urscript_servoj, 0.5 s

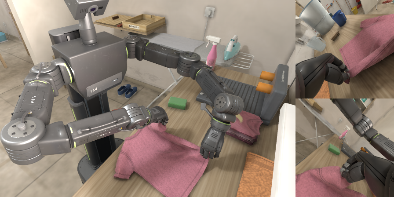R joints 90 36 -98 113 109 -30 -28, 412 56 100, -1 31 -95, -3 95 31, 0, tips 13 41 101, 18 46 105, 3 47 104, -11 43 103, -23 45 92. L joints 86 21 -86 55 107 -70 -50, 629 81 78, -2 13 -99, -17 98 13, 0, tips 14 -37 103, 18 -48 106, 3 -44 105, -11 -40 102, -23 -41 92. Torso joints 705. Base. Camera 769 -354 647, -56 55 -62, 70 71 0
servoj([1.5710, 0.6217, -1.7161, 1.9769, 1.9066, -0.5274, -0.4928]) # right
rq_move(255) # right
set_thumb([0.013, 0.041, 0.101]) # right
set_index([0.018, 0.046, 0.105]) # right
set_middle([0.003, 0.047, 0.104]) # right
set_ring([-0.011, 0.043, 0.103]) # right
set_little([-0.023, 0.045, 0.092]) # right
servoj([1.5048, 0.3687, -1.4925, 0.9624, 1.8722, -1.2264, -0.8720]) # left
rq_move(255) # left
set_thumb([0.014, -0.037, 0.103]) # left
set_index([0.018, -0.048, 0.106]) # left
set_middle([0.003, -0.044, 0.105]) # left
set_ring([-0.011, -0.040, 0.102]) # left
set_little([-0.023, -0.041, 0.092]) # left
set_torso([0.705])
set_base([0.000, 0.000, 0.0000])

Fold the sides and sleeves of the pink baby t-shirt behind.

servoj([1.5650, 0.6288, -1.7095, 1.9780, 1.9142, -0.5335, -0.5043]) # right
rq_move(254) # right
set_thumb([0.014, 0.046, 0.098]) # right
set_index([0.017, 0.040, 0.102]) # right
set_middle([0.004, 0.045, 0.103]) # right
servoj([1.5063, 0.3709, -1.4918, 0.9660, 1.8721, -1.2276, -0.8699]) # left
set_thumb([0.015, -0.049, 0.098]) # left
set_index([0.017, -0.036, 0.101]) # left
set_middle([0.003, -0.041, 0.103]) # left
set_base([0.000, 0.000, -0.0001])
